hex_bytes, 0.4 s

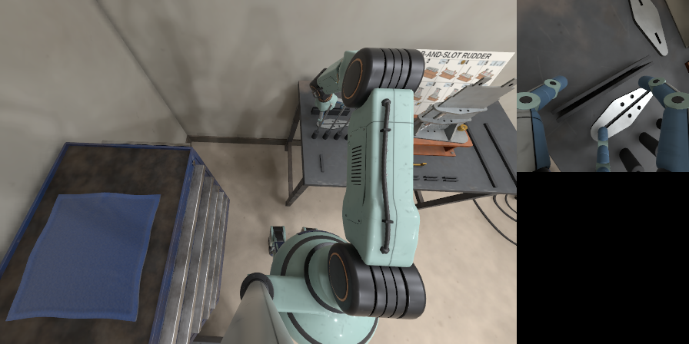R 347 691 611, 42 87 27, 51 2 -86, 114, tips 0 -65 147, 56 33 146, -56 33 147. Base. Camera 1500, 0 93 37, 100 0 0

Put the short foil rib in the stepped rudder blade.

7CF806823800800800310800800800800800800800800800800800800
